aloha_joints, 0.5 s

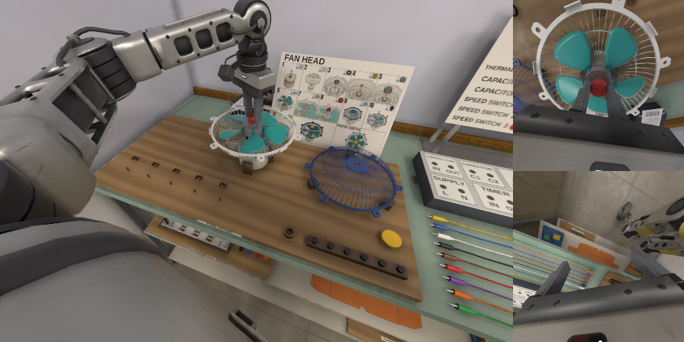R joints 77 111 -50 140 -65 103 -15, 206 -365 258, 0 0 -100, -76 65 0, 110. L joints 89 51 -79 84 -92 100 -166, 503 302 197, 0 0 -100, 33 94 0, 29. Torso joints 424. Base. Head 32 47. Camera 108 42 477, 58 36 -73, 53 -85 0
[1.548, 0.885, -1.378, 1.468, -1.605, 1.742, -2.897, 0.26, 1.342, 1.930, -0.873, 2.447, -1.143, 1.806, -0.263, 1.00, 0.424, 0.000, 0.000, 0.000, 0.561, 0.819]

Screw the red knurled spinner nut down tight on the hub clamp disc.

[1.547, 0.884, -1.378, 1.468, -1.605, 1.742, -2.897, 0.35, 1.342, 1.930, -0.873, 2.447, -1.143, 1.806, -0.263, 1.00, 0.424, 0.000, 0.000, 0.000, 0.561, 0.819]
